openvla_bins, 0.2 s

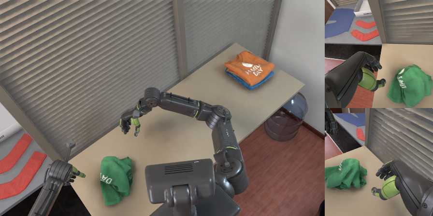R -141 108 1336, 1 85 53, -91 -21 36, 36, tips 15 22 124, 21 72 126, 4 72 126, -13 73 122, -27 75 109. L -344 273 1221, 45 39 81, 87 1 -49, 31, tips 14 -24 124, 21 -69 125, 4 -70 125, -13 -70 122, -28 -72 109. Base. Camera 1290, -12 -60 -79

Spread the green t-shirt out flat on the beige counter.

128 128 128 128 128 128 95 128 128 128 128 128 128 128 128 128 128 128 128 128 128 128 127 129 129 128 128 128 81 128 128 128 128 128 128 128 128 128 128 128 128 128 128 128 128 128 128
